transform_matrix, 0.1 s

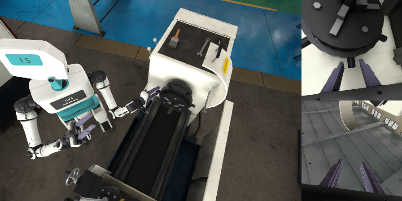R 424 69 1333, 12 75 65, -99 16 -1, 54. L 352 560 1149, -21 95 -24, 14 -22 -97, 47. Camera 803 121 2081, -38 33 -87, 54 84 8
right matrix: 0.114 -0.986 0.120 0.424 0.645 0.165 0.746 0.069 -0.756 -0.008 0.655 1.333; gripper: 0.054
left matrix: 0.968 0.140 -0.207 0.352 0.234 -0.216 0.948 0.560 0.088 -0.966 -0.242 1.149; gripper: 0.047

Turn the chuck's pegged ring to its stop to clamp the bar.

right matrix: 0.114 -0.986 0.120 0.424 0.645 0.165 0.747 0.069 -0.756 -0.008 0.655 1.333
left matrix: 0.968 0.140 -0.207 0.352 0.233 -0.216 0.948 0.560 0.088 -0.966 -0.242 1.149; gripper: 0.007
